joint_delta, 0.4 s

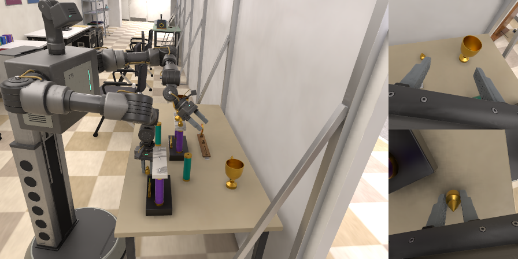R joints 88 -5 -120 97 -61 -5 -82, 420 2 23, 0 0 -100, -100 -5 0, 25. L joints 97 28 -105 110 -49 -49 -34, 655 122 244, 80 -19 -57, -23 -97 0, 80. Torso joints 727. Base. Camera 720 -1021 786, -8 89 -45, 99 12 7

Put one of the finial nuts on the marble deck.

R592521559575462568494494
